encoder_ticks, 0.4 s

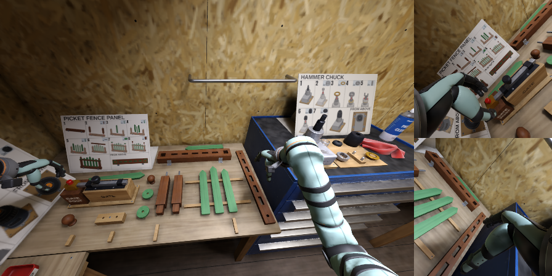R joints 26 33 7 126 79 -133 69, 469 -299 188, 0 0 -100, 100 0 0, 81, tips 13 -10 103, 18 89 104, 3 90 105. L joints 60 101 -62 107 97 -47 38, 502 428 215, 0 -1 -100, -100 9 0, 37, tips 12 -14 105, 20 -64 105, 6 -64 105. Torso joints 236. Base. Camera 153 -14 614, 78 -14 -61, -16 -99 2
2349,2422,2125,3476,2951,534,2829,81,13,-10,103,18,89,104,3,90,105,2726,3196,1348,3263,3146,1513,2475,37,12,-14,105,20,-64,105,6,-64,105,236,0,0,2048

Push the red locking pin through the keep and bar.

done
